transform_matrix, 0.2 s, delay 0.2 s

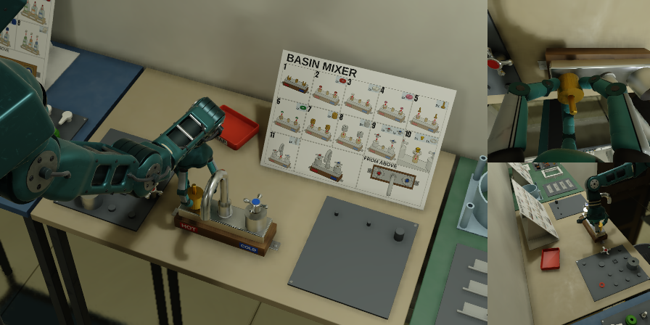R 542 59 88, -21 -18 -96, -28 -93 24, 36, tips 0 -25 151, 23 13 152, -24 14 152. Base. Camera -327 -645 1383, 57 37 -73, 55 -84 0
matrix: 0.938 -0.278 -0.206 0.542 -0.315 -0.931 -0.181 0.059 -0.142 0.235 -0.962 0.088; gripper: 0.036; thumb: 0.000 -0.025 0.151; index: 0.023 0.013 0.152; middle: -0.024 0.014 0.152
base: 0.000 0.000 0.000

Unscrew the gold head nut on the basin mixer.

matrix: 0.933 0.356 -0.052 0.541 0.330 -0.903 -0.274 0.059 -0.145 0.238 -0.960 0.089; gripper: 0.021; thumb: 0.000 -0.008 0.143; index: -0.002 -0.001 0.138; middle: 0.001 -0.001 0.137
